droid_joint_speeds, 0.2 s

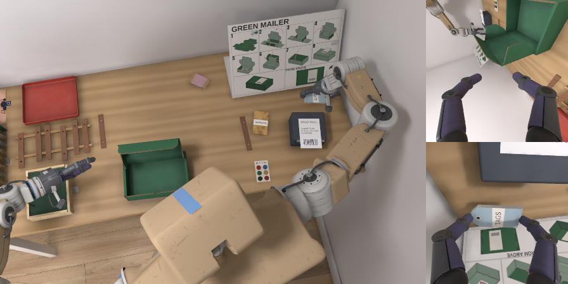R joints 54 76 -66 68 -64 -5 18, 360 -629 72, 21 -6 -98, 48 87 4, 85, tips 0 -53 146, 0 49 146. L joints 72 59 -83 86 -32 47 38, 447 200 251, 10 -94 -34, 19 35 -92, 57, tips 0 37 146, 0 -36 147. Torso joints 555. Base. Camera -56 43 1438, 30 -17 -94, -48 -88 0

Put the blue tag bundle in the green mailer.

[-0.06, 0.30, 0.15, 0.90, -0.15, 0.16, 0.21, 0.45, 0.000, 0.000, 0.000, 0.000, 0.000, 0.000, 0.00, 0.00, 0.00, 0.00, 0.00, 0.00, 0.00, 0.54, 0.000, 0.000, 0.000, 0.000, 0.000, 0.000, 0.000, 0.000, 0.000, 0.00]
